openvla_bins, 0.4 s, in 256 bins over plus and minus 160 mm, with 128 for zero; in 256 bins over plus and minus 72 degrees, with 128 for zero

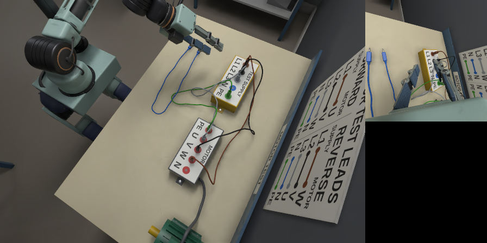R 99 -255 684, 75 23 62, 62 7 -78, 46. Base. Camera 700, -5 -35 -94

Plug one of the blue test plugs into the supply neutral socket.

116 119 141 95 115 85 85 128 128 128
